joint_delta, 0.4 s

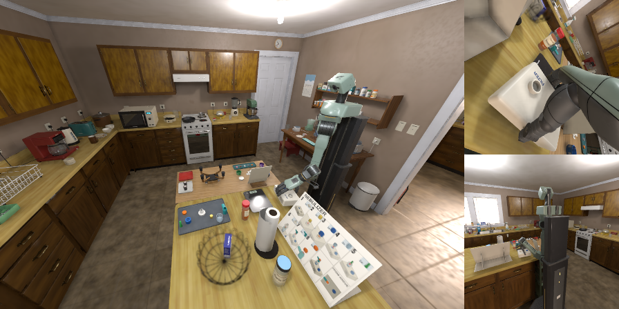R joints -41 -4 134 -39 -106 19, 425 137 994, 0 -31 -95, 100 -4 1, 115, tips 29 -15 146, 26 133 143, 5 128 150, -17 126 146. Torso joints 722. Base. Camera 1090 860 1822, -26 -83 -49, -96 29 1

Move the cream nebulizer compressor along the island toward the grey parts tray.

R604575451571507399497t494532503i500477506m500482501r500493501 B500500500
